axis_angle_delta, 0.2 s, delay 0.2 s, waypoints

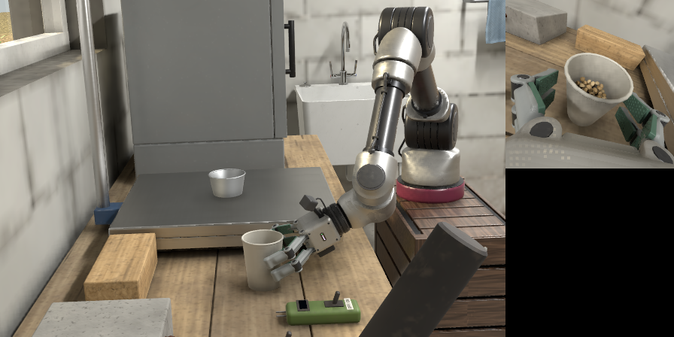R 724 443 6, 89 12 -43, 13 -99 0, 104. Camera 745 1702 528, 0 -97 -26, -100 1 -4

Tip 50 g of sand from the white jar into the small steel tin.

position: 1.2 0.2 -0.5; rotation: 0.51 0.37 0.78 0.9
